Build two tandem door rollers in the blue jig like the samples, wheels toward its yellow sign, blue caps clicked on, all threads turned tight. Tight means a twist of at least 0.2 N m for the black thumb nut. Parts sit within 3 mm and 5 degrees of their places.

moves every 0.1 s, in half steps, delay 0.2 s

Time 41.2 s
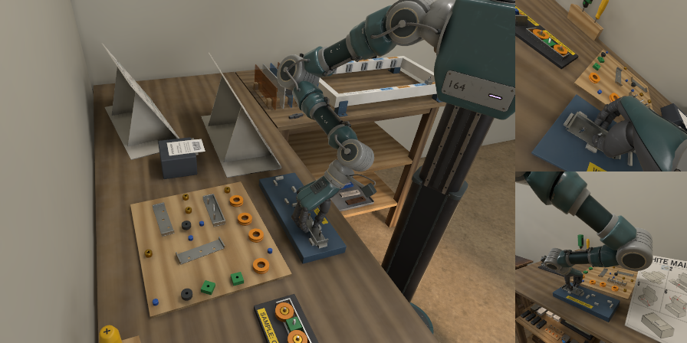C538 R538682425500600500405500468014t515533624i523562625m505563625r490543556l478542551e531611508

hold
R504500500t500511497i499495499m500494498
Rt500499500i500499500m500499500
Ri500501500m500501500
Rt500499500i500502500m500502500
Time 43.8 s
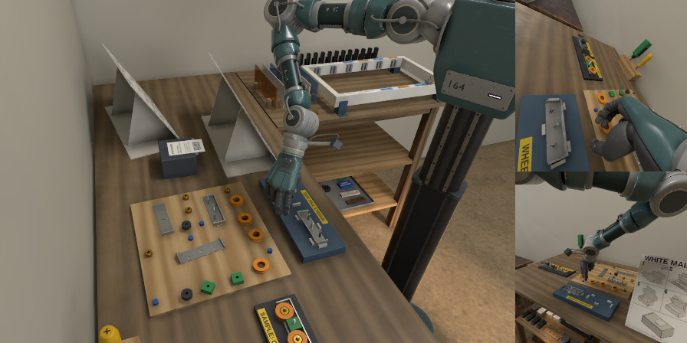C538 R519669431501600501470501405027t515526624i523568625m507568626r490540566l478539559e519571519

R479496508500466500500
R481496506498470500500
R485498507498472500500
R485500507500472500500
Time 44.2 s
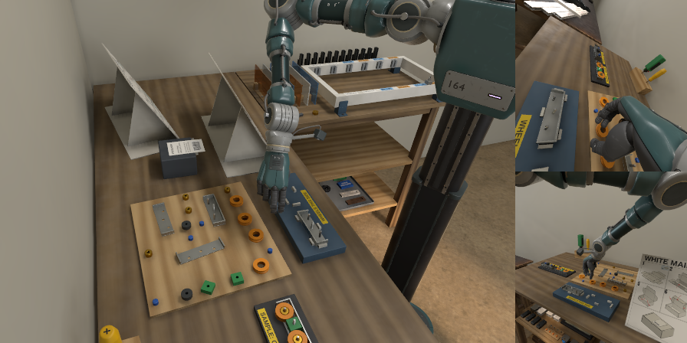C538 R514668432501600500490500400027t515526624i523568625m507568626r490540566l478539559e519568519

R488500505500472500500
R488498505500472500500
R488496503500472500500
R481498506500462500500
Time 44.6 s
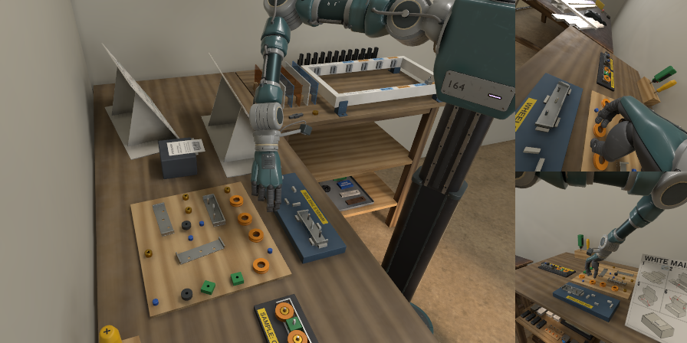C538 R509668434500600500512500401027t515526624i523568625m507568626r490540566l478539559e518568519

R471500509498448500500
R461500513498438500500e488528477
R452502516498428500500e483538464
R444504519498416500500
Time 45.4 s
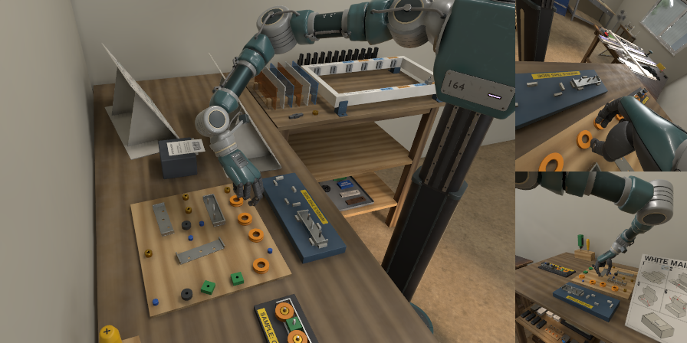C538 R491670440501600499586499449027t515526624i523568625m507568626r490540566l478539559e513583504

R444514523502414502500e478532406
R448516521502422502500e482516410
R456516518502436502500e489510425
R467516515502448502500
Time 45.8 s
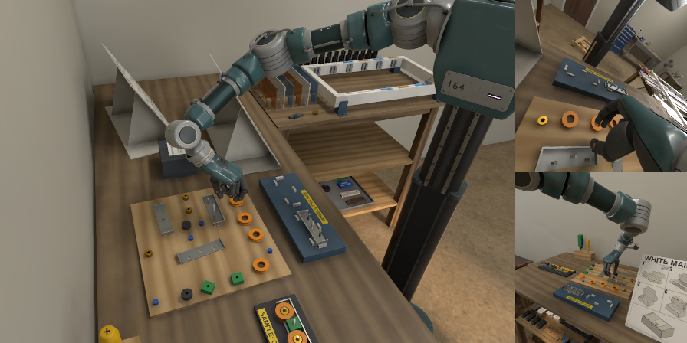C538 R479673444501600499600499506027t515526624i523568625m507568626r490540566l478539559e509590487

R477516512502462502500
R487512509502476502500
R495508506502488502500
hold
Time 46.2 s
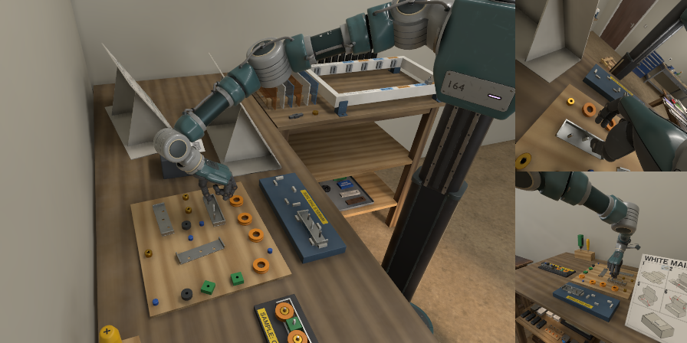C538 R473676446501600500594499534027t515526624i523568625m507568626r490540566l478539559e508592478

hold
hold
hold
R504500500e497494492
Re495486489
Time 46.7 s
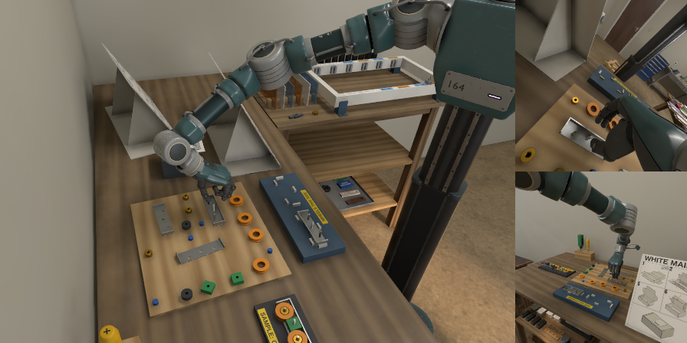C538 R473677446500600500593500536027t515526624i523568625m507568626r490540566l478539559e508592477

hold
Re495488488
hold
hold
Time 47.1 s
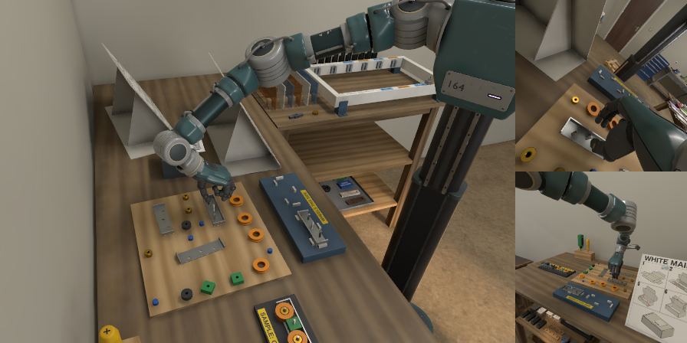C538 R473677446500600500593500536027t515526624i523568625m507568626r490540566l478539559e507589476

hold
R504514502t500499500i500502500m500502500
R504530502500498500500
R504538500
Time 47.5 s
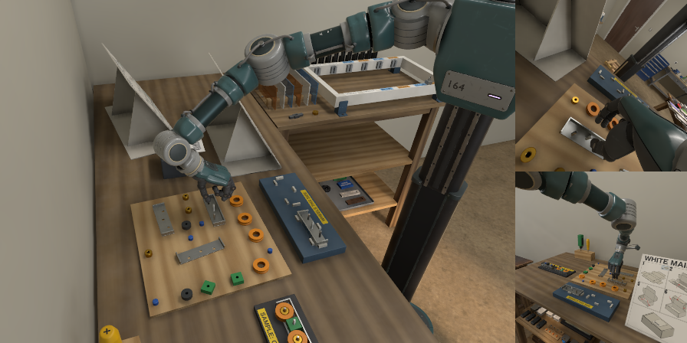C538 R473679447500600500593500536028t515525624i523568625m507569626r490540566l478539559e507589475

R502534498t500499500
R504526500
R506516501
hold
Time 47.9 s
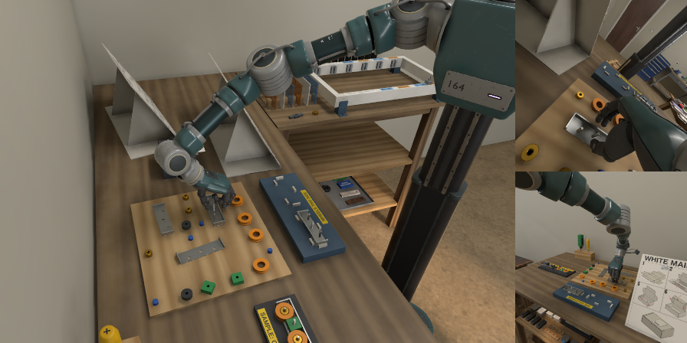C538 R473686447501600500593499537030t515525624i523570625m507570626r490540566l478539559e509594469

R504500500
hold
hold
Rt500503500i500498500m500496500
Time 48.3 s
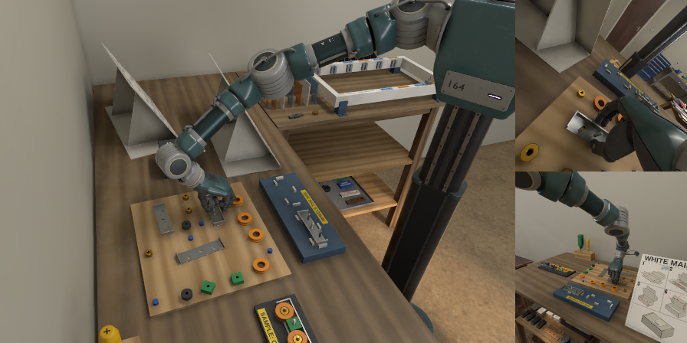C538 R473687446500600500593500537030t515524624i523570625m507570626r490540566l478539559e509595469

R504496502t500505500i500495500m500494500
Rt500505500
Rt500505500i500495500m500494500
R504498500t500504500i500495500m500494500
Rt500504500i500495500m500494499
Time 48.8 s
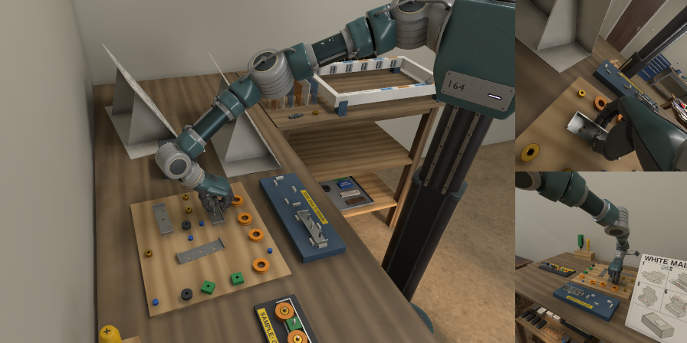C538 R473686447500600500593500537020t515530624i523565625m507564626r490540566l478539559e509595469

Rt500499500i500495500m500500499
Rt500506498i500498499m500497498
Rt501515495i499496498m499493497r500501498l501501498
Rt502523492i499493497m499489496r500500497
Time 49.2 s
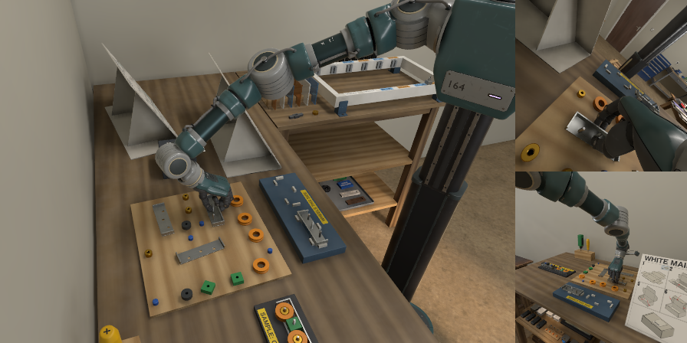C538 R473686447500600500593500537018t515529625i524561626m507562626r490540566l478539559e509595469

R504494502i498491497l501500497
R504480502r500500497l500500498
R506466501t501517495i499492498m499490496r500500497l500500498
R510458497500508500500t501514496i500494498m500492497l500500498
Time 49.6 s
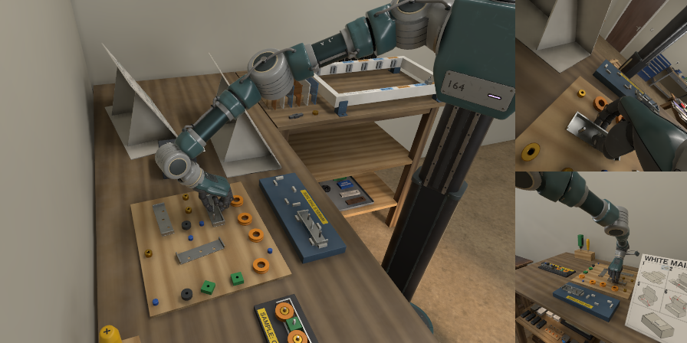C538 R473685447500600500593500537014t515532624i523561625m506561626r490540563l479539557e509594470

R514458495500520500500r500500497l501501498
R523462492500538500500t501517494i499493497m500491496l501501498
R531466489500552500500t502519494m499490496r500501497l500501498e497476550
R537466485500568500500t502521493i498492497m499489495l500500498
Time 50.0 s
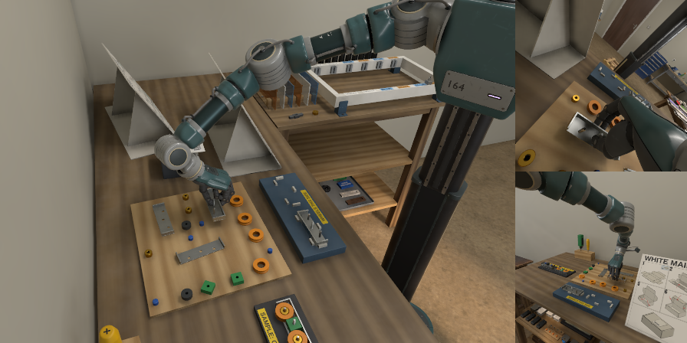C538 R475678446500600500597500524015t515531624i524561625m507561626r490540559l479540554e507589478

R542466482500580500500r500501498l500500498
R548466480500590500500l500501498
R550466480500594500500i499491497r500501499
R552466481500596500500
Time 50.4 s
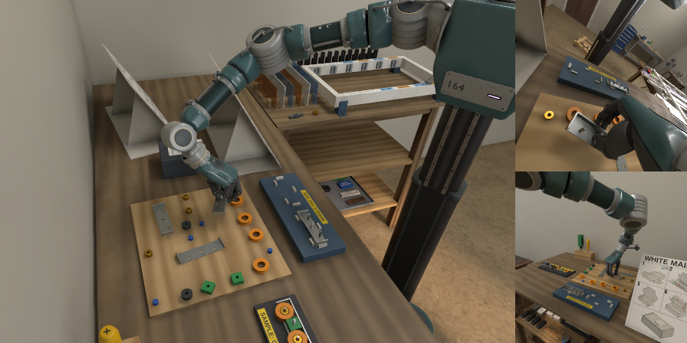C538 R481672443500600501598500479014t515532624i523561625m507561626r490541557l479541552e509583494

R552468483498596500500
R552472485498596500500r499501499
R549474486500594500500
R545480492500580500500
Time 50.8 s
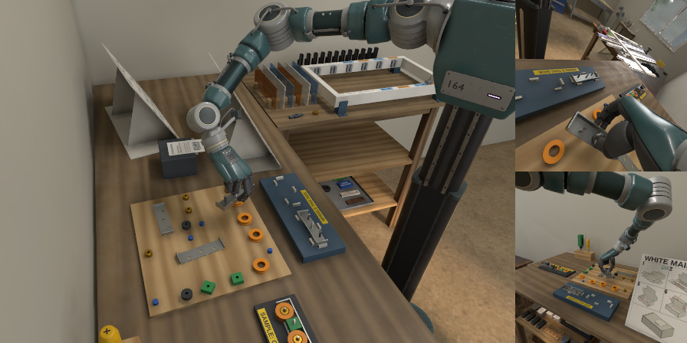C538 R492666439500600500557500418014t515532624i524561625m507561626r490542556l478542551e515572512

R538486497500566500500
R534492501500558500500
R530494503500550500500
R524494504500538500500
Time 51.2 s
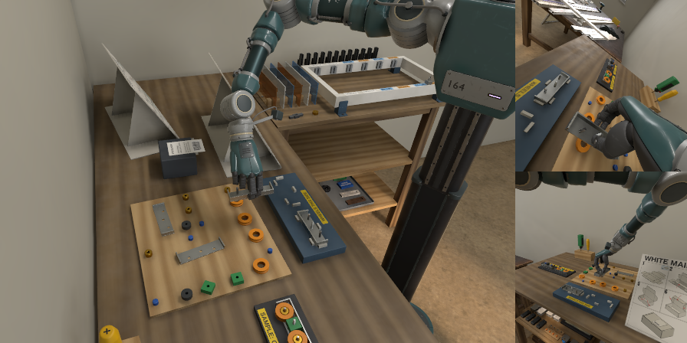C538 R500663438500600500510500400014t515532624i524561625m507561626r490542556l478542551e519563520

R520496506500530500500
R520498506502526500500
R520500506502526500500
R520500506500526500500
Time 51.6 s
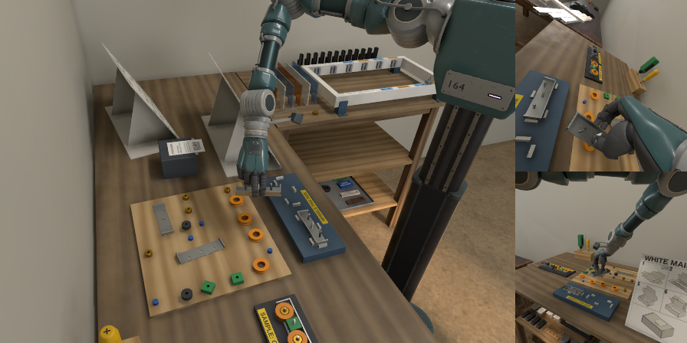C538 R503662439500600500487500401014t515532624i524561625m507561626r490542556l478542551e521560523

R520498506500526502500
R523500510500528502500
R525504516500532502500
R526508522500536500500
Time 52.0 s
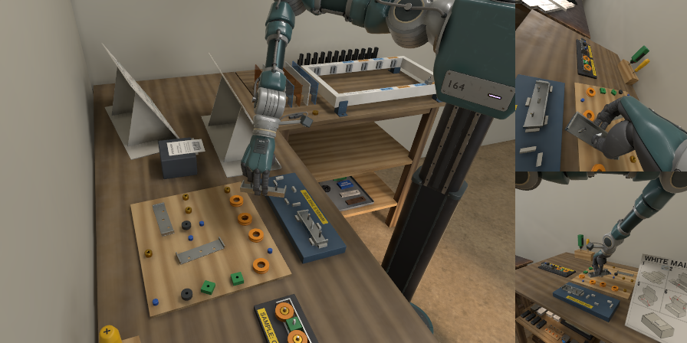C538 R506662440500600500471500404014t515532624i524561625m507561626r490542556l478542551e522558524

R524508526500538500500
R526508528500540500500e509504513
R534516541500550500500
R545526558500564500500
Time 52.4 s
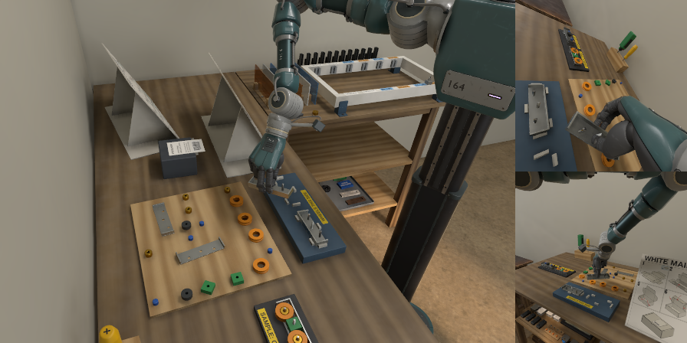C538 R511664445500600500449500414014t515532624i524561625m507561626r490542556l478542551e524558526

R548530567500566500500
R543532560500560500500
R534530549502548502500
R526530541502538500500
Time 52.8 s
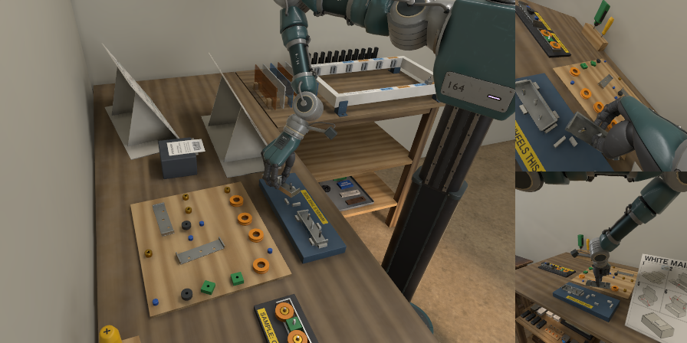C538 R520670458500600499415500447014t515532624i524561625m507561626r490542556l478542551e523561525

R520526526502524500500
R513522515500514500500
R505512507
R504504502
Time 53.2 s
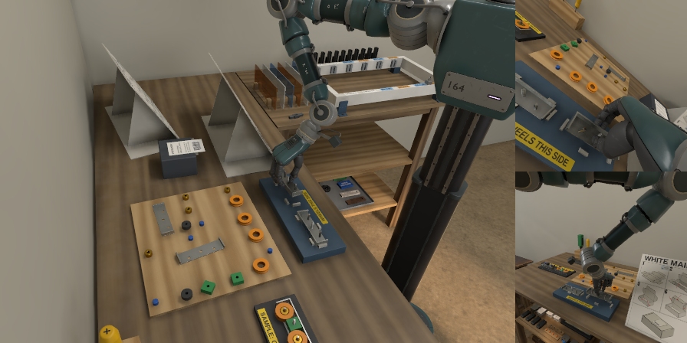C538 R524676464500600500407500464014t515532624i524561625m507561626r490542556l478542551e520566521

R502500500502500500500
hold
hold
R502498498
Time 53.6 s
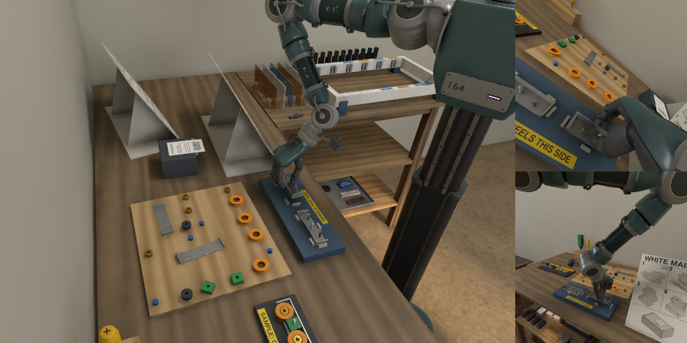C538 R524677465500600500406500465014t515532624i524561625m507561626r490542556l478542551e520567521

hold
R502500498500502500500
R500506498
R500512498500504500500
R502512498
R502510498
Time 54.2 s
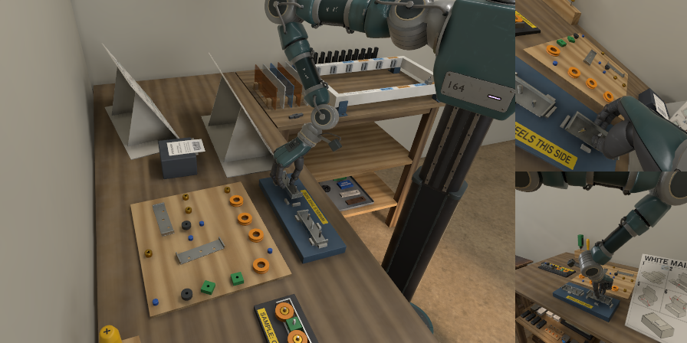C538 R524678464500600500406500466014t515532624i524561625m507561626r490542556l478542551e519568520

R502508500e493502489
R504508500e495502491
R502506498e497502494
R504508500
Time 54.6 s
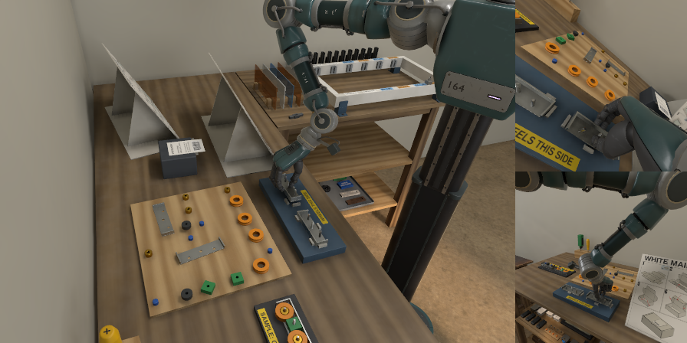C538 R524680465500600500406500467014t515532624i524561625m507561626r490542556l478542551e518570518

R502508498
hold
R502502500
hold
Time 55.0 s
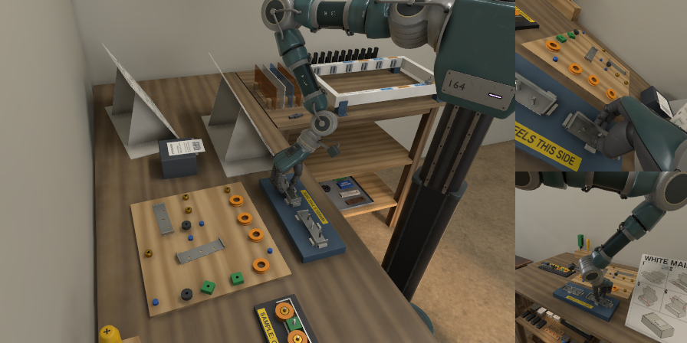C538 R524682464500600500406500467014t515532624i524561625m507561626r490542556l478542551e517571517

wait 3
Rt501517494i499493498m499491496
R502500498t500506498i500498499m500496498
Rt500499500i500501500m500501500
Rt500499500i500501500
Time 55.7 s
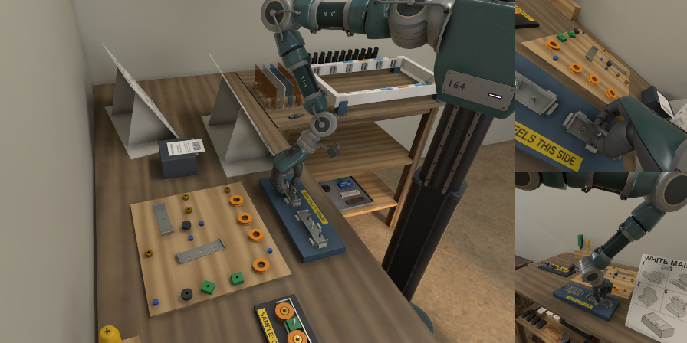C538 R524682464500600500406500467014t515532624i524561625m506561625r490542556l478542551e517571517

Rt500499500i500502500m500502500
Rt500498500i500503500m500502500
Rt500496500i500504500m500505500
Ri500502500m500504500
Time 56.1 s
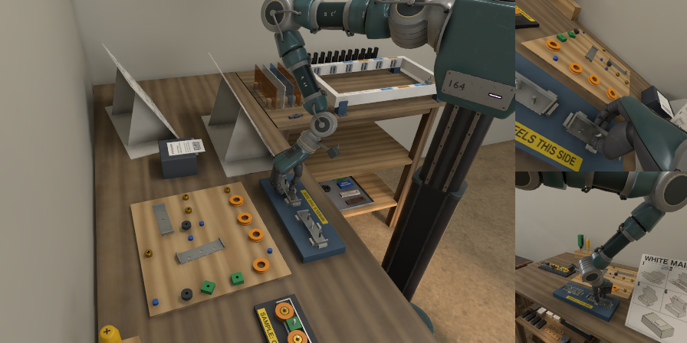C538 R524682464500600500406500467019t515529624i524563625m507563625r490542556l478542551e517571517

Rt500498500i500502500m500504500r500498502l500499501
Rr501497503l501497503
R502498500
R502486500r500500502l501499502
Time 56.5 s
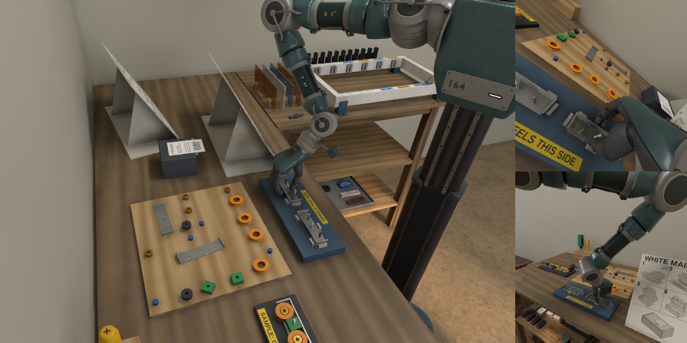C538 R524682464500600500406500467026t515526624i524567625m507568625r490540558l478540553e517571517

R502470498r500500501l500500501
R499452490r500500502l500500502
R494446475i500501501l500501504
R479458444r500501504
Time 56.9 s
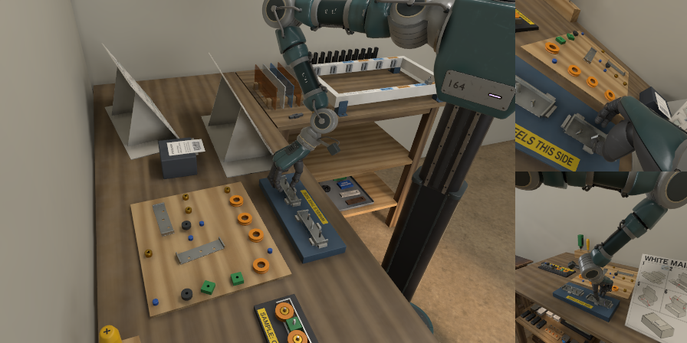C538 R523677464500600500406500467027t515526624i524567625m507568625r490540560l478539554e519568520

R466478413r499501504l500500503
R456492392l500500502
R450498383r500500502
R451500381r500500502l501500501e461534424
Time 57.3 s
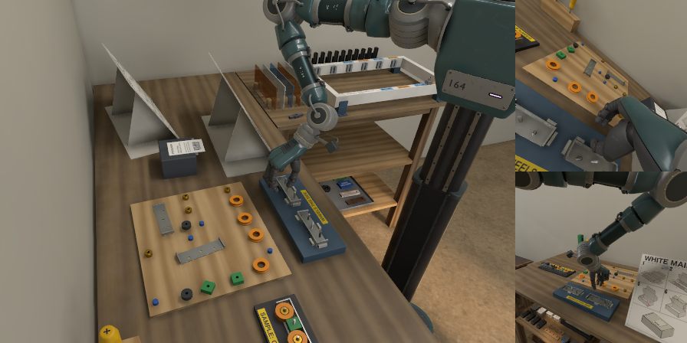C538 R517671449500600500406500467027t515526624i524568626m507568625r490541564l478539558e516570515

R453498381e462528414
R453498381e466524413
R452498383500498500500e472520411
R452498383
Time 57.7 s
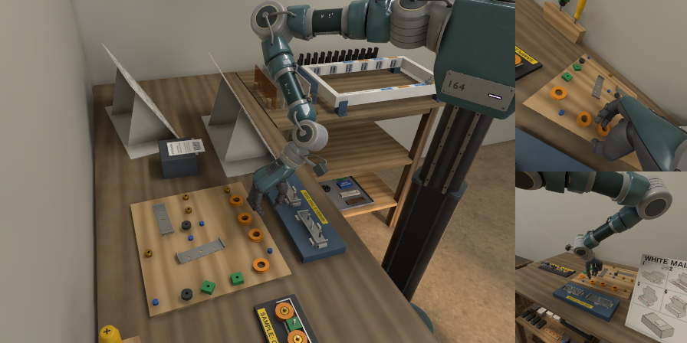C538 R505671421500600500406500467027t515526624i524568626m507568625r490540566l479539559e508576498

R452498385
R458502392
R461506402e493514417
R469516423e499514428
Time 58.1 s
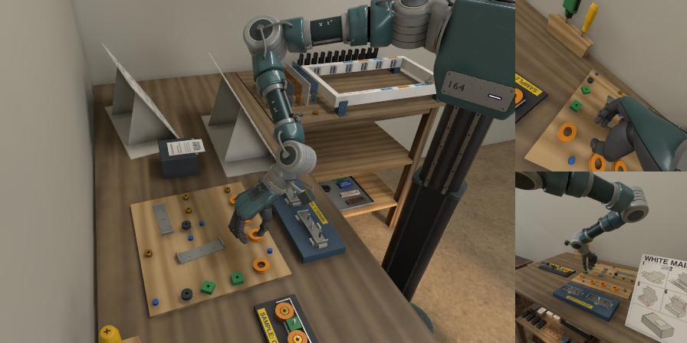C538 R496671400501600500406501466027t515526624i524568626m507568625r490540566l479539559e505581479

R477522442e503518444
R489526467e505520464
R495524486e504514478
R500514496
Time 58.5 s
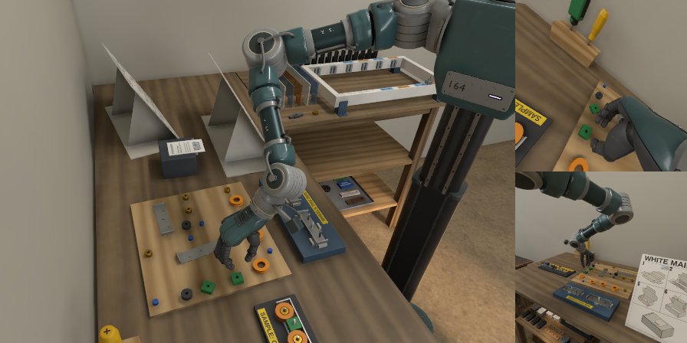C538 R491676387501600500406501466027t515526624i524568626m507568625r490540566l479539559e505584467

hold
R504500500
hold
hold
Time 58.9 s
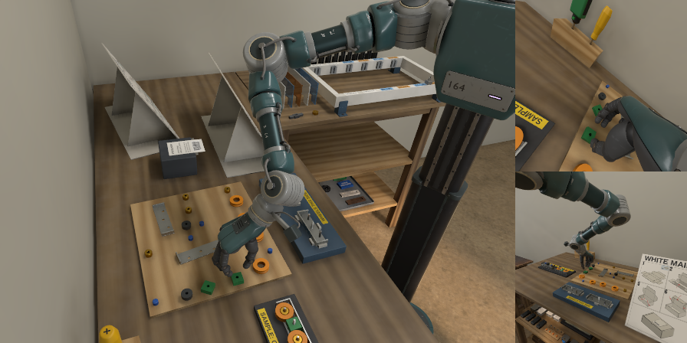C538 R490678387500600500406500466027t515526624i524568626m507568625r490540566l479539559e505585466

hold
R502514500t500496500i500503500m500503500
R502528498
R504536498t500497500
R502532498
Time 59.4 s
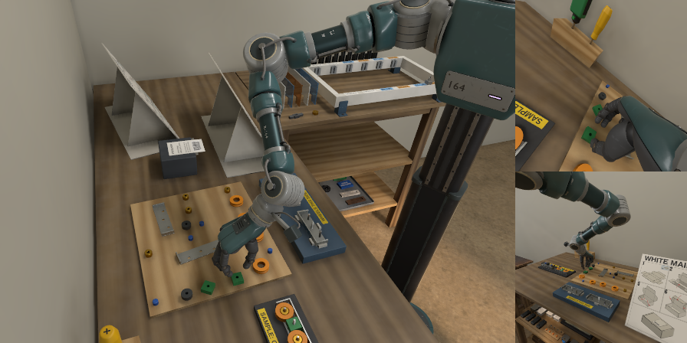C538 R490680387500600500406500466030t515524624i524569626m507570625r490540566l479539559e506586465

R504524500
R502514502
R502506502
hold
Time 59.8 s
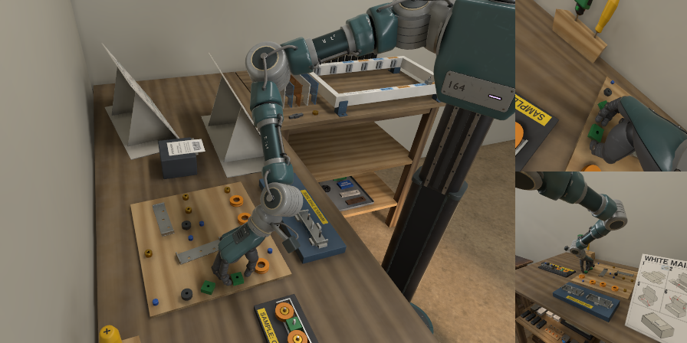C538 R490686386500600500406500466034t515522624i524571626m507571626r490540566l479539559e507590463

hold
Rt500503500i500496500m500497500
R504500500t500505500i500493500m500494500
Rt500505500
Rt500505500i500493500m500494500
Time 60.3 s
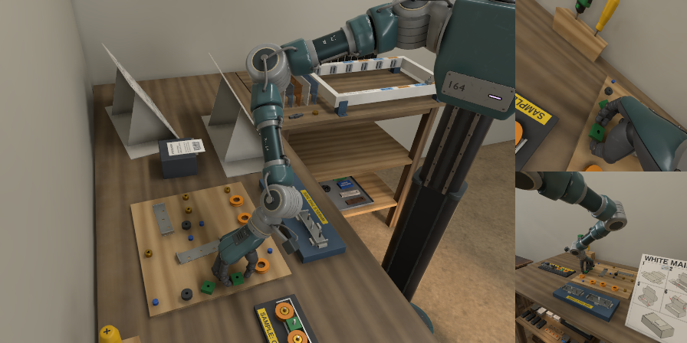C538 R490686386500600500406500466031t515524624i524569626m507570626r490540566l479539559e507590463

Rt500499500i500498500m500494500
Rt500501499i499497499m499499499
Rt501506499i499496499m499498499r500500499
Rt501512497i499495498m499498498r500500497l500500497
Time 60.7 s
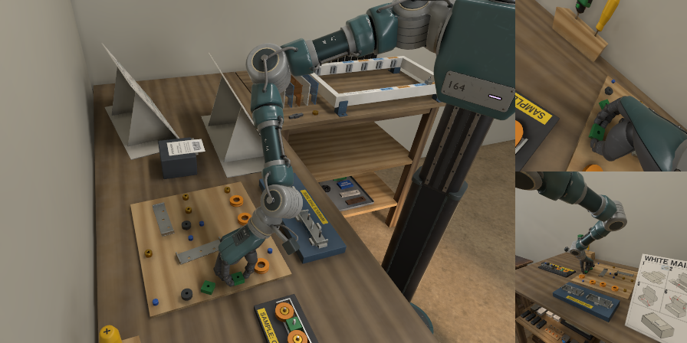C538 R490687386500600500406500466024t515524625i524563626m507564626r490540566l479539559e507590463

R504496500t501514497i499494498m500496498
R504482500r500500497
R508466505i499493498m500495498r500500497l501501498
R519450514l501501498e490472523
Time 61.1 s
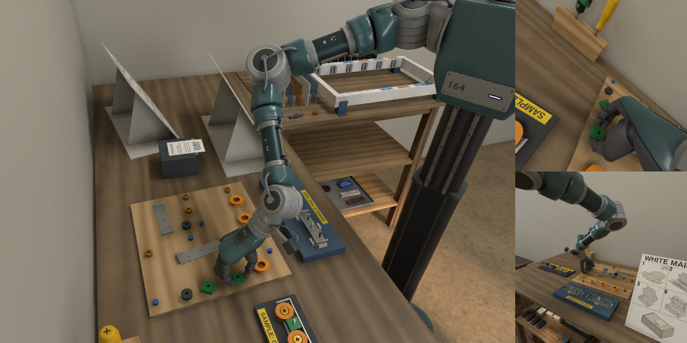C538 R491686386500600500406500466022t514527624i524563626m506564625r490540563l479539557e507589464

R536442527500498500500r500500497l501501498e489468535
R558444545r500500497l500500498e492472547
R579456563e497482556
R596472575r500501497l500500498e501490554
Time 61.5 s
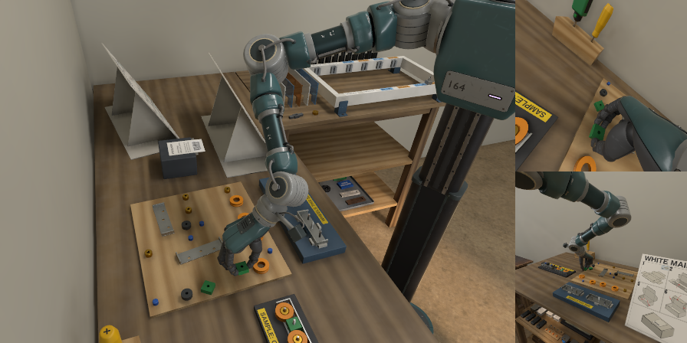C538 R497675392500600500406500466022t514527624i524563626m506564625r490540560l479540554e505584471

R601484581e505500551
R605492582e508508545
R603498582r500501499l500501499e511512539
R597500577500498500500e511514531
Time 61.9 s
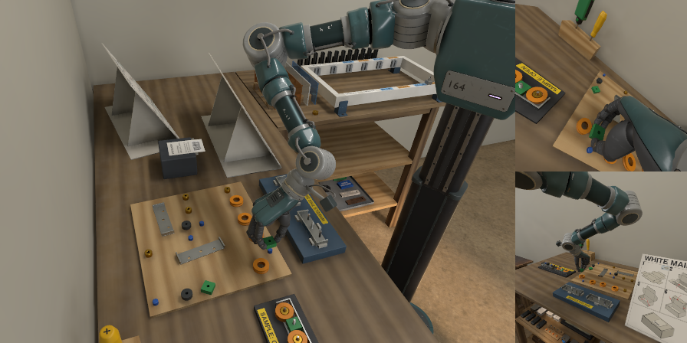C538 R514671406500600500406500466022t514527624i524563626m506564625r490541557l479540552e506583481

R588502570
R573504557r499501499l500501499
R558506545502500500500
R537510530
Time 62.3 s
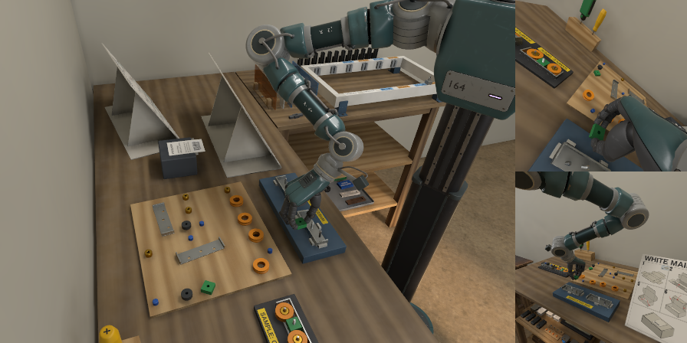C538 R534671422500600499406500465022t514527624i524563626m506564625r490542557l478542551e508587486

R523514514
R510512505
hold
hold
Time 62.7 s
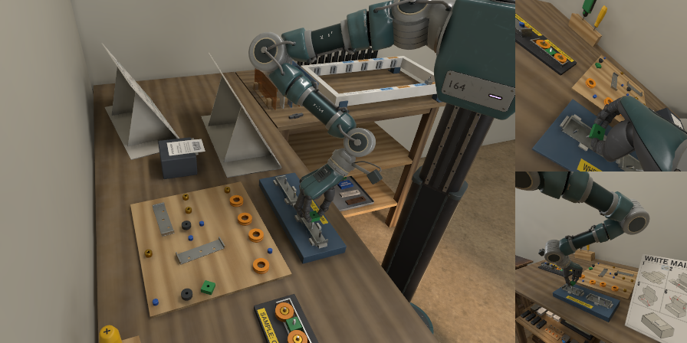C538 R539674426500600500406500465022t514527624i524563626m506564625r490542556l478542551e509590487

hold
R502500498500506500500
R502502496500512500500
R502504496
R502506498
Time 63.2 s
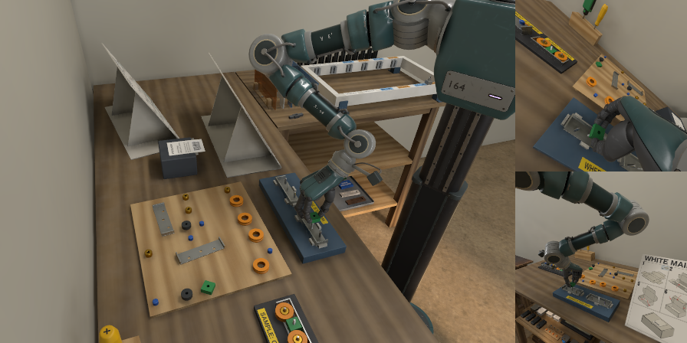C538 R539674426500600500405500468022t514527624i524563626m506564625r490542556l478542551e509591486

R502506500
R502508500
R502510500e501500494
R504514500
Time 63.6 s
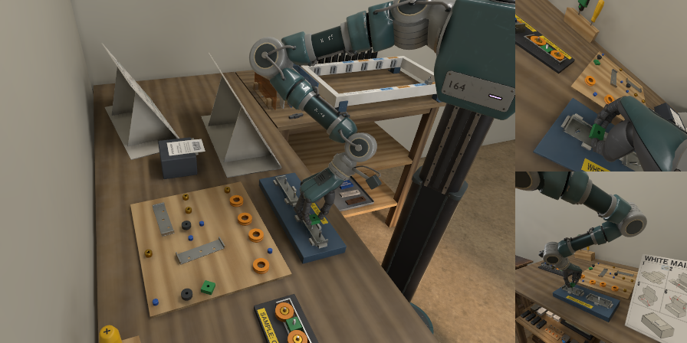C538 R539675426500600500405500470022t514527624i524563626m506564625r490542556l478542551e510592485

R502516498
R502516500
R502510500
hold
